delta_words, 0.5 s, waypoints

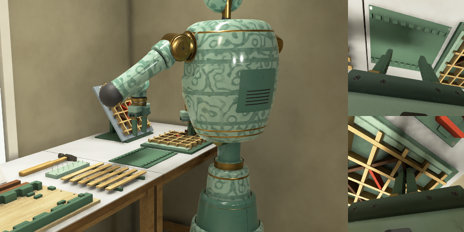R 89 537 2215, 0 100 0, 97 0 25, 5. L -150 456 1931, 0 100 0, 50 0 87, 60. Base. Camera 569, 0 20 98, 100 0 0

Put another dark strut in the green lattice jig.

R right 1 up 1 open 15 L right 0 tipaway 0 B500500500
